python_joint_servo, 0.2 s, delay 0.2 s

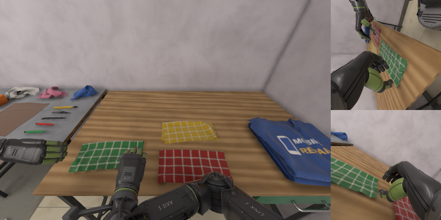R joints 49 -7 -91 117 -30 -117 81, 376 128 868, 61 11 -78, 79 -5 61, 30, tips 15 24 125, 21 69 125, 4 70 126, -12 69 121, -28 72 109. L joints 88 97 -94 101 138 -63 -128, 406 417 869, 60 -13 -79, 22 98 1, 32, tips 15 -23 124, 21 -71 125, 4 -71 125, -12 -71 121, -28 -73 109. Torso joints 310. Base. Head 0 36. Camera 123 4 1295, 80 0 -60, 0 -100 0
right.servo_j([0.859, -0.124, -1.584, 2.035, -0.523, -2.043, 1.407])
right.gripper.move(0.030)
right.move_thumb(0.015, 0.024, 0.125)
right.move_index(0.021, 0.069, 0.125)
right.move_middle(0.004, 0.070, 0.126)
right.move_ring(-0.012, 0.069, 0.121)
right.move_little(-0.028, 0.072, 0.109)
left.servo_j([1.544, 1.699, -1.648, 1.759, 2.405, -1.092, -2.230])
left.gripper.move(0.032)
left.move_thumb(0.015, -0.023, 0.124)
left.move_index(0.021, -0.071, 0.125)
left.move_middle(0.004, -0.071, 0.125)
left.move_ring(-0.012, -0.071, 0.121)
left.move_little(-0.028, -0.073, 0.109)
torso.move(0.310)
base.move(0.000, 0.000, 0.000)
head.move(0.000, 0.628)

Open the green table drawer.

right.servo_j([0.860, -0.121, -1.585, 2.038, -0.523, -2.043, 1.409])
right.move_middle(0.004, 0.069, 0.126)
right.move_ring(-0.012, 0.069, 0.122)
left.servo_j([1.544, 1.700, -1.647, 1.764, 2.402, -1.090, -2.225])
left.move_thumb(0.015, -0.024, 0.124)
base.move(-0.002, -0.011, -0.072)
head.move(0.000, 0.630)
